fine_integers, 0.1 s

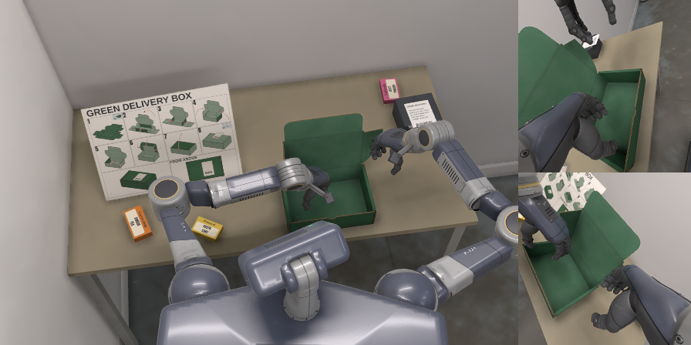R 567 -224 1007, -9 4 -99, 77 64 -4, 52, tips 16 13 124, 21 80 126, 4 80 125, -12 80 121, -28 83 109. L 496 -33 929, -11 8 -99, -80 58 14, 51, tips 15 -14 124, 21 -79 126, 4 -79 125, -13 -81 122, -27 -83 109. Base. Camera -439 0 2539, 53 6 -84, 5 -100 -5
56726,-22369,100727,-12931,-27494,5,5198,1551,1334,12417,2064,8034,12563,400,8029,12537,-1205,8026,12119,-2766,8257,10922,49561,-3332,92864,13983,-27370,-1916,5052,1517,-1394,12439,2075,-7947,12554,406,-7945,12546,-1259,-8099,12188,-2704,-8336,10950,0,0,0

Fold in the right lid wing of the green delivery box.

60778,-23184,103750,-15665,-25653,-516,5241,1604,1407,12388,2076,8060,12485,399,8015,12536,-1203,8038,12121,-2761,8270,10920,50769,-3405,89807,10840,-28901,-2040,5204,1527,-1372,12419,2074,-8069,12519,404,-7965,12562,-1262,-8080,12186,-2731,-8362,10956,4,0,-1
